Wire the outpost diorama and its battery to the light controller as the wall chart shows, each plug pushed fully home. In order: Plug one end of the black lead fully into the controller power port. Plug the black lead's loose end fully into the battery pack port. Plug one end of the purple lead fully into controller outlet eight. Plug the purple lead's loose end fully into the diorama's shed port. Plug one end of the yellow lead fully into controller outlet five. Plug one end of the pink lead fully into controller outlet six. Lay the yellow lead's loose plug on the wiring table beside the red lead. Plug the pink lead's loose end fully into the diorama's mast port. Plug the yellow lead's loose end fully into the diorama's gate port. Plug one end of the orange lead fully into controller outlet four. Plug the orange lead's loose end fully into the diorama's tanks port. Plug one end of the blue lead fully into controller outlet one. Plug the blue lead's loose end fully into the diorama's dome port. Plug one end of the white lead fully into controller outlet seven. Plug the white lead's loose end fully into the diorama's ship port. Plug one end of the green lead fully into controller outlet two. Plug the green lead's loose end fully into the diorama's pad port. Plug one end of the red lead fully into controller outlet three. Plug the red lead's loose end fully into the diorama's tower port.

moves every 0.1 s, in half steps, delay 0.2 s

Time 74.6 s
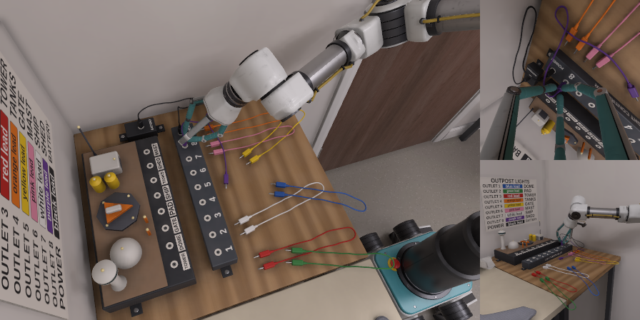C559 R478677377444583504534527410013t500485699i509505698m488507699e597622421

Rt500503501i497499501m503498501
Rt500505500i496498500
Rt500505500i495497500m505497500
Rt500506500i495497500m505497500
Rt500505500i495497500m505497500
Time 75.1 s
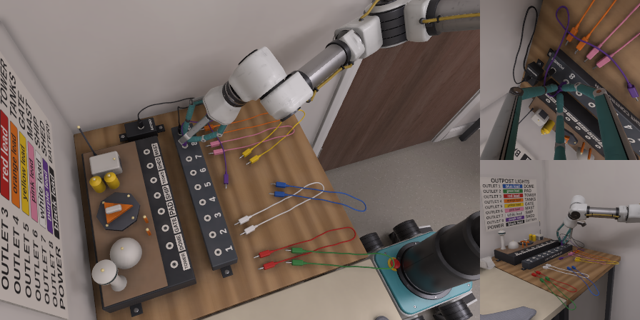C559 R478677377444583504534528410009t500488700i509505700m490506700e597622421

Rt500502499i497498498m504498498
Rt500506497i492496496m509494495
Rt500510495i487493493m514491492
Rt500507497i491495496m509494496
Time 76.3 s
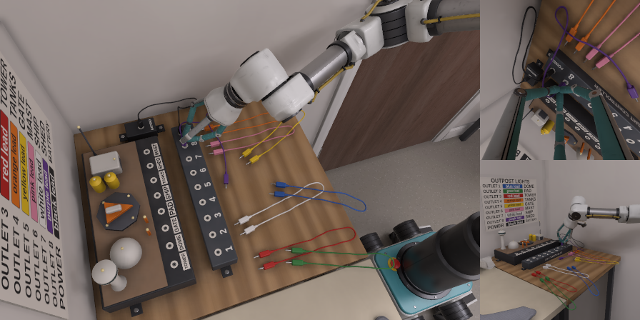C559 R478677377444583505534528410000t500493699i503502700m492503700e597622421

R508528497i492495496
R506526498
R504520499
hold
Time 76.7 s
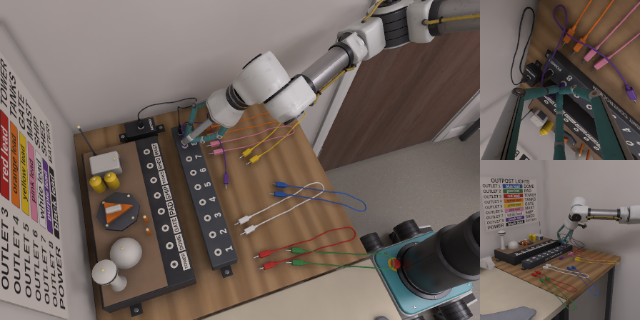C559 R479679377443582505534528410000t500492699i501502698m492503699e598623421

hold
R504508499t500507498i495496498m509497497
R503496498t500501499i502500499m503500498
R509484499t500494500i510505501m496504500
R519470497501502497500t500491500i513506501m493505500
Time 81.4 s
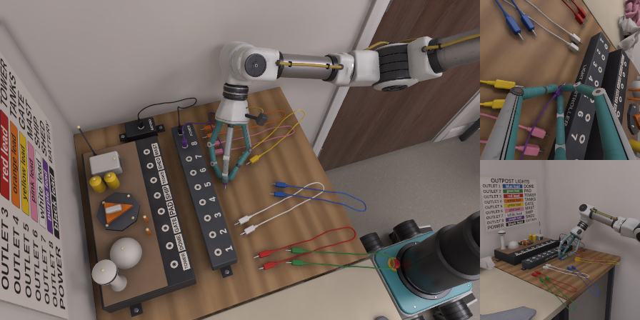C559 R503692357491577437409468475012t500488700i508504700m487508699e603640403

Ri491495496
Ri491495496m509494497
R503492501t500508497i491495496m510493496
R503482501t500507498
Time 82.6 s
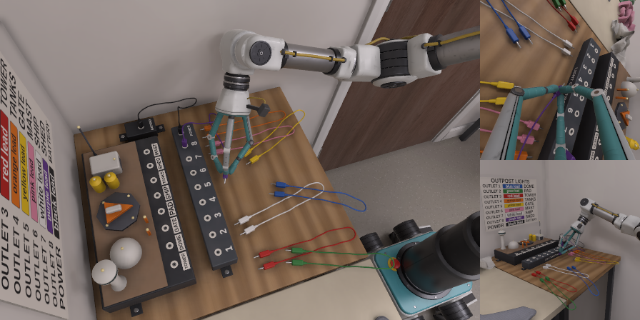C559 R503684357491577437409468475005t500490699i504502698m489508699e602639405

R502478499501498502500t500508497i498498500m508491496
R499454498503496505500t500510496i496497499m510490495
R484416498511484519500m510489495
R467392498521470539500
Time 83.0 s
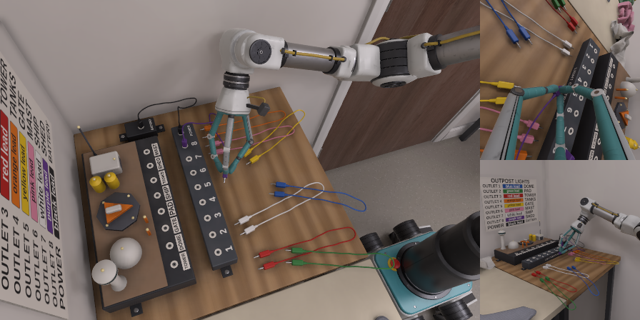C559 R503683357491577437409469475006t500490699i504502698m489507699e602638405

R445386496536450558500
R429402494549434573500i497498499m510488495
R419434494559422578500t500511496i496497498m512487494
R416468496565418577500t500512495i494496497m514486493
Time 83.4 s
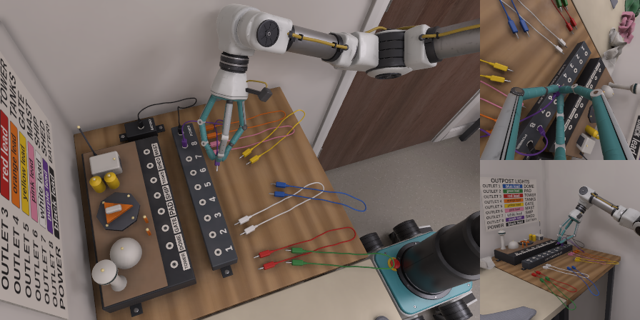C559 R497667358484582445422455456004t500490699i503502698m489507699e597633408

R416488496570416573500t500514495i493495497m516485492
R415494494576416567500
R415496494581416561500
R417500495583420553500m515485492
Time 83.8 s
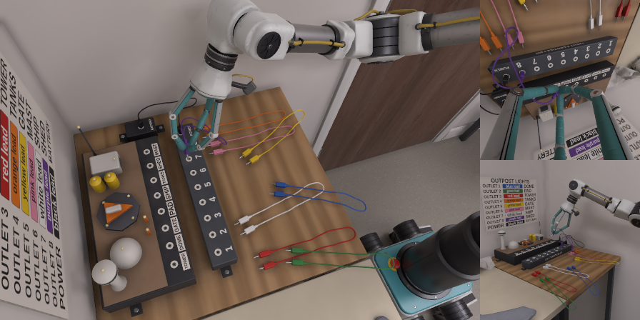C559 R483659359468588463471455416004t500491699i502502698m489507699e589623409

R430512496574432542500
R446526498560446532500t499513495i495496498
R467548498539468519500
R487562499519484511500
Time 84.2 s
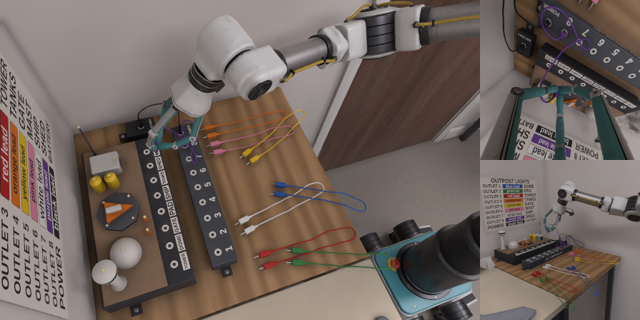C559 R464660360448585488534508406003t500491699i502501698m489506699e583617406

R499560498t500509497i494496497m512493496
R503546498
R503524498
hold
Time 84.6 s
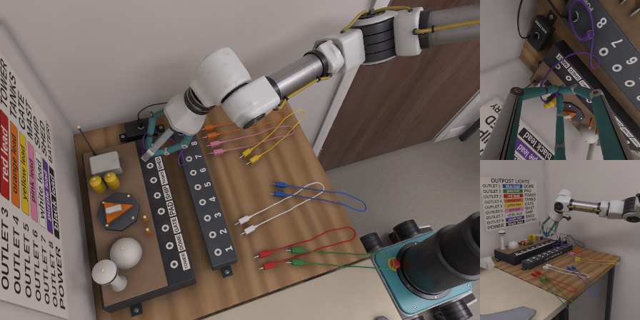C559 R459668360443582494546526415004t500491699i502501698m489506699e583619404

hold
hold
R501500502495500496500
R499502503490500492500
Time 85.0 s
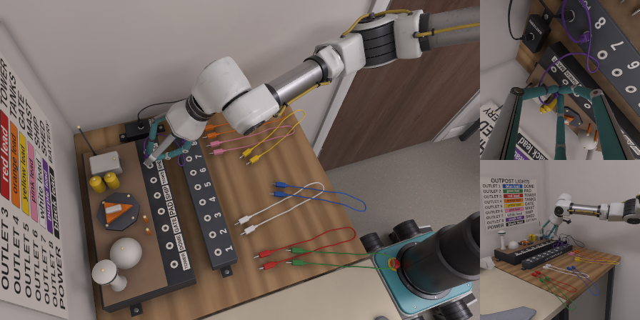C559 R459673360442581494546527415004t500491699i502501697m489508699e584621403

R499504503490500492500
R503504501
R504506499
R504508499
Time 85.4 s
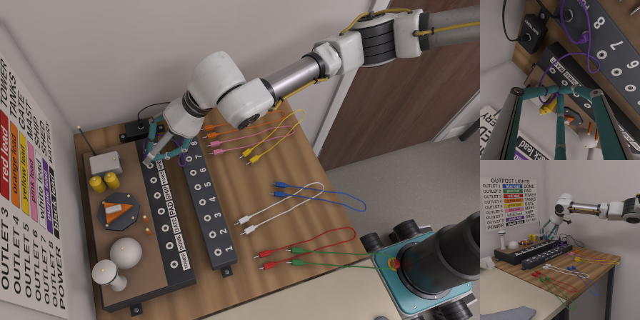C559 R459674360445583490547521414004t500491699i502501697m489508699e583620403

R504510499
R506512498
R507512500
R506514498t500510497i492495497m513491495
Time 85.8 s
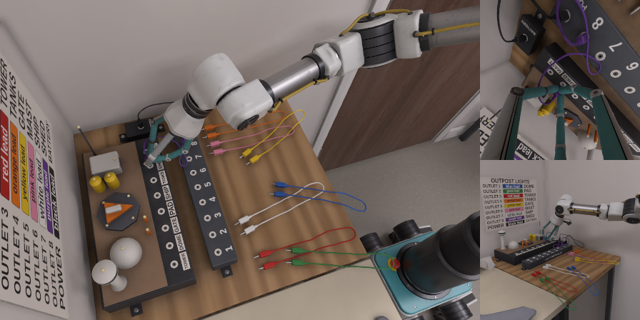C559 R459676360445583490547520414004t500491699i502501697m489508699e584620403

Rt500512496i492495496m514490494
Rt500513496i491494496m516489493
R502504499t500513495m516488493
Ri490494495m516489493
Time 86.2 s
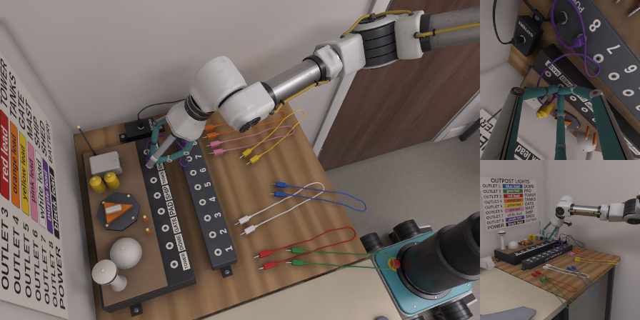C559 R460677360445583490547521414002t500491698i500500696m490508699e584621403

hold
R502498499
hold
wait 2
R502496499
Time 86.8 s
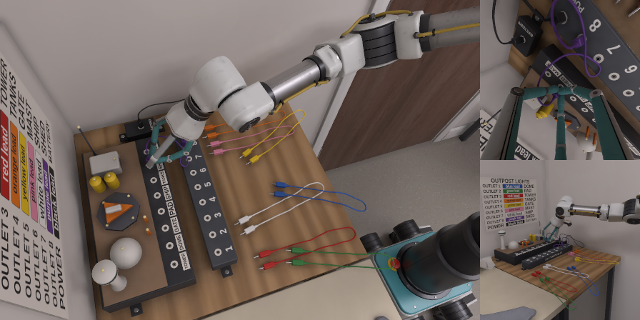C559 R460677360445583490547520414002t500492698i500501696m490508699e584621403

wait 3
Rt500512496m515488493
Rt500506498i496497498m507494497
Rt500499500i500500501m500500501
Ri501501500m499501500
Rt500499500i502501500m499501500
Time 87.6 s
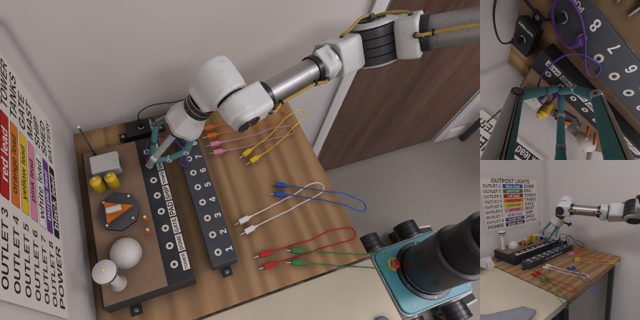C559 R459677360445583490547520414003t500491698i500501696m490509699e584621403

Rt500498499m498501499
Rt500498500i503501500
Rt500498500i502501500
Ri507504501m499499500
Rt500498501i508504502m500498501
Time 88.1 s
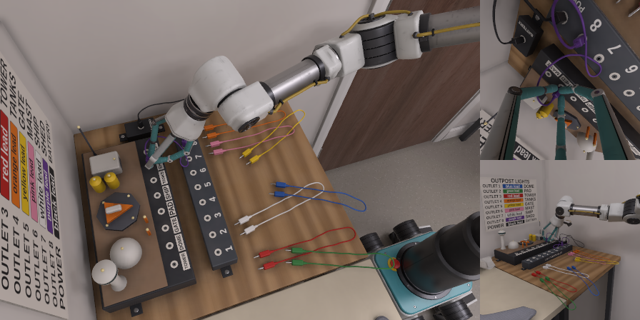C559 R459677360445583490547520414009t500488698i503502697m487510699e584621403

Rt500498501i507504502
R502492496503502501500t500498501i505502502
R500486493507506500500m500499500
R496478491512508499500
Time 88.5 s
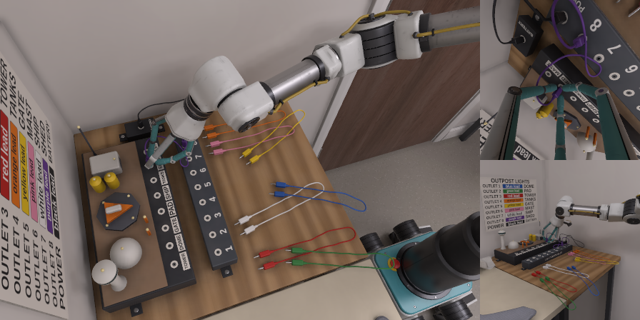C559 R459677360445583490547520414016t500486699i511507699m487509700e584621403

R496474491513510501500
R498478494510508501500
R501486497506504501500
hold
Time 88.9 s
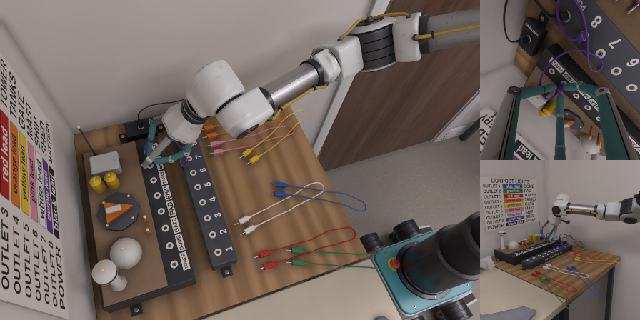C559 R458674360445584498543526413017t500485699i513507699m487508700e582620400

Ri499500500m501499500
R503498498t500505500i496498500m505497500
hold
Rt500505500i496498500m505497500
Rt500505500i496498500m505497500
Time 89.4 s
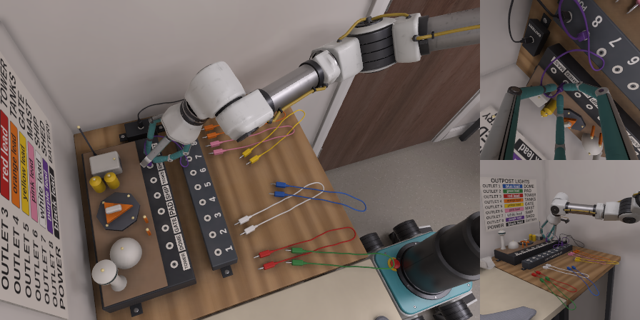C559 R458673360445583500542527413016t500485699i512507699m487508700e581620399

Rt500500499i496498500m501499499
Rt500499500i496497500
Rt500505498i495497498m508495497
Rt500510497i493496496m511494496
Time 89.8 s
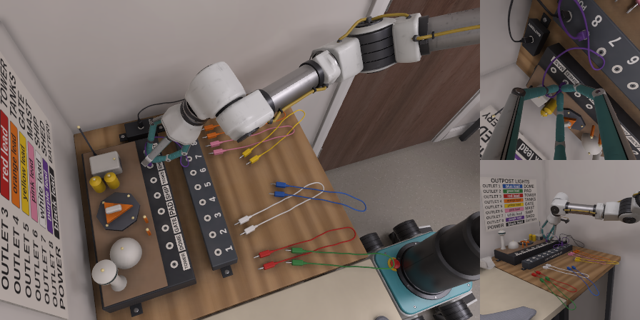C559 R458673360445583500542527413006t500490700i508505700m491505701e581620399

R503500498
R504508499
R504514499t500505499i495497498
R507518500t500506498
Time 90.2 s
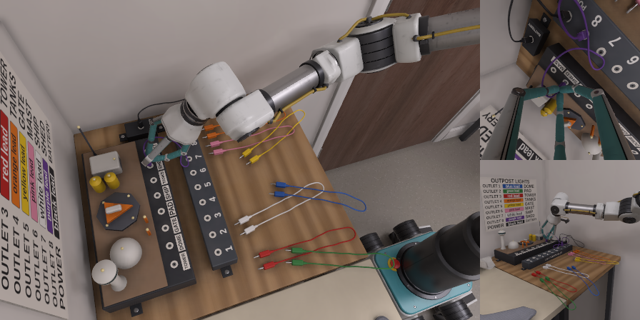C559 R458673359445583500542527413000t500493699i504503698m493504699e581620399

R509522499
R510524501t500506498
R510528501
R508530502
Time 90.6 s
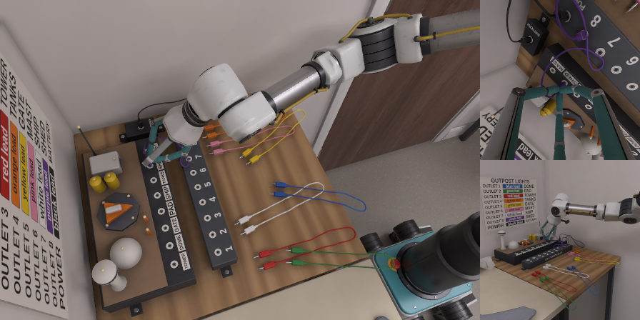C559 R459674359444583500541528413001t500492699i503502698m492503699e582620399

R506526501
hold
hold
hold
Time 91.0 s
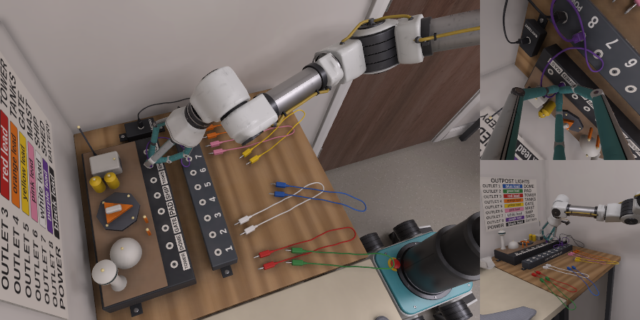C559 R459675359443582500541528413001t500492699i503502697m491503699e583621399

hold
R504512499t500506499i498498499m510497497
R503502498t500500499i503502501m504500499
R509490499t500494501i509505502m497504500
R519476499t500492501i511506502m494506500
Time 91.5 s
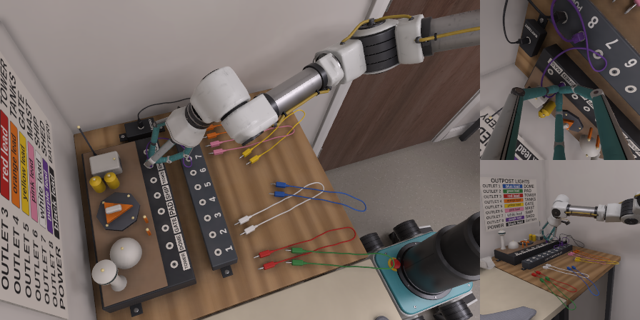C559 R459675359443582500541528413001t500492699i503502697m491503699e583621399

R534450501t500492501m493506500
R548428499t500497500m496503500
R552424499496504501500
R552430502489512498500
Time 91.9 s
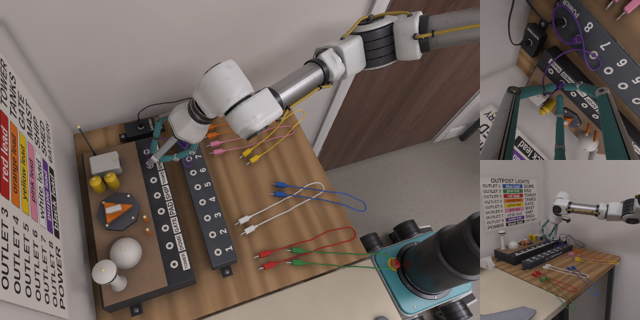C559 R462672360445583500542527413018t500484700i513507700m486508699e583621402

R555452511471530496500
R562476521451550492500
R573492531435570488500
R584496536422582484500
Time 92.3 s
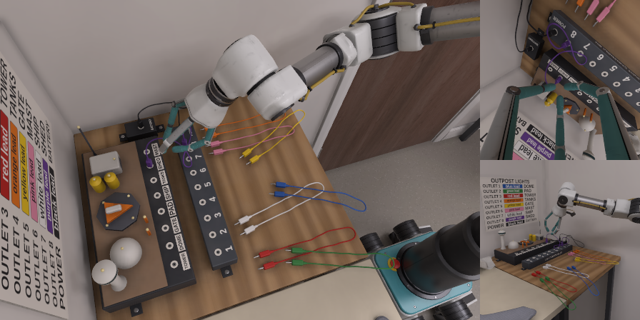C559 R472660360445584497531517406020t500483699i514508700m485509699e587620409

R590496538418588478500e583558534
R593496542416590474500
R591498540417592469500
R591498540418592463500
